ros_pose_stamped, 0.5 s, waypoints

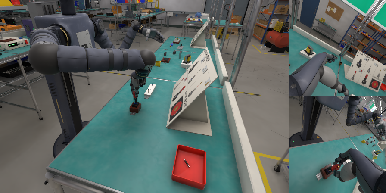R 475 -212 898, 0 -1 -100, -46 89 -1, 12, tips 14 32 124, 25 60 126, 6 59 125, -10 40 59, -21 40 53. L 473 307 1046, 40 -83 -40, -91 -42 -2, 96, tips 15 12 123, 21 -106 124, 4 -106 125, -13 -107 122, -28 -104 102. Base. Camera 654 -863 1284, -17 84 -51, 98 22 3
right_pose: {position: {x: 0.4751, y: -0.2120, z: 0.8982}, orientation: {x: 0.238, y: -0.971, z: 0.006, w: 0.002}}
right_gripper: {position: 0.0118}
right_thumb: {thumb_x: 0.0143, thumb_y: 0.0325, thumb_z: 0.1242}
right_index: {index_x: 0.0247, index_y: 0.0598, index_z: 0.1256}
right_middle: {middle_x: 0.0060, middle_y: 0.0586, middle_z: 0.1249}
right_ring: {ring_x: -0.0098, ring_y: 0.0400, ring_z: 0.0592}
right_little: {little_x: -0.0212, little_y: 0.0402, little_z: 0.0534}
left_pose: {position: {x: 0.4725, y: 0.3067, z: 1.0462}, orientation: {x: 0.700, y: -0.455, z: 0.469, w: 0.287}}
left_gripper: {position: 0.0960}
left_thumb: {thumb_x: 0.0150, thumb_y: 0.0120, thumb_z: 0.1231}
left_index: {index_x: 0.0211, index_y: -0.1056, index_z: 0.1242}
left_middle: {middle_x: 0.0040, middle_y: -0.1062, middle_z: 0.1253}
left_ring: {ring_x: -0.0126, ring_y: -0.1069, ring_z: 0.1215}
left_little: {little_x: -0.0282, little_y: -0.1044, little_z: 0.1022}
base: {forward: 0.0000, left: 0.0000, turn_left: 0.000}

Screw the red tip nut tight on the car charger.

right_pose: {position: {x: 0.4750, y: -0.2120, z: 0.8979}, orientation: {x: -0.237, y: -0.972, z: 0.005, w: 0.001}}
right_gripper: {position: 0.0004}
right_thumb: {thumb_x: 0.0169, thumb_y: 0.0459, thumb_z: 0.1203}
right_index: {index_x: 0.0225, index_y: 0.0522, index_z: 0.1230}
right_middle: {middle_x: 0.0059, middle_y: 0.0538, middle_z: 0.1230}
right_ring: {ring_x: -0.0098, ring_y: 0.0414, ring_z: 0.0563}
right_little: {little_x: -0.0214, little_y: 0.0418, little_z: 0.0513}
left_pose: {position: {x: 0.4725, y: 0.3068, z: 1.0462}, orientation: {x: 0.701, y: -0.455, z: 0.469, w: 0.287}}
